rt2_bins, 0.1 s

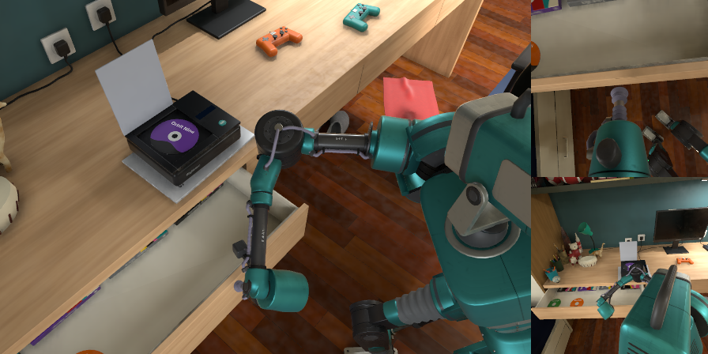R 456 -70 145, 46 -42 -78, -63 -78 5, 40. Camera 438 323 1026, -5 -61 -79, -100 6 2

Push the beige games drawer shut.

0 128 129 114 128 124 122 0
